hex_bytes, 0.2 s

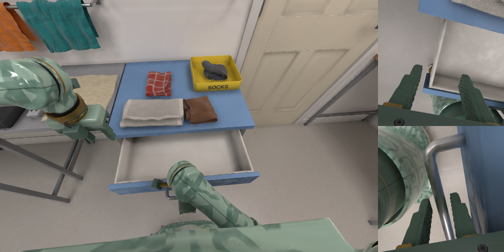R -9 566 84, 0 100 -3, -9 3 100, 26. L -258 366 217, 0 100 8, 100 -1 9, 50. Base. Head -5 55. Camera 1281, 0 82 57, 100 0 0

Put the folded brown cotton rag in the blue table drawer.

8047FF7F9800800800C408008008008008008008B9800800800800800
